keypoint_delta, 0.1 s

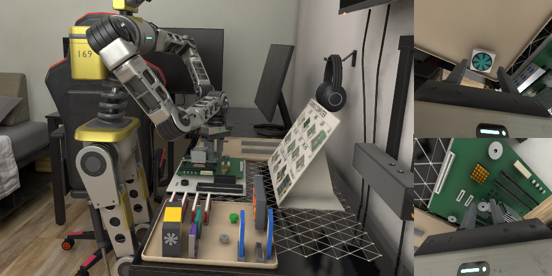R 39 412 1340, 0 100 0, -72 0 -69, 31. L -1 414 1561, 0 100 -1, 17 -1 -99, 67. Base. Camera 1228, 1 25 97, 100 -2 0

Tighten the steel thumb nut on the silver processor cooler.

R500500500500500500498500501 L500500500 B500500500
